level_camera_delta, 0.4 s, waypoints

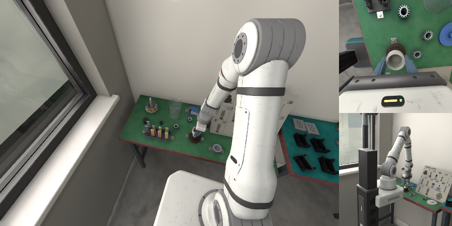R 159 710 410, -11 99 3, 28 0 96, 49. Base. Camera 1547, 0 80 60, 100 0 0

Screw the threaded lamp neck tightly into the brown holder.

R500503499502590499490
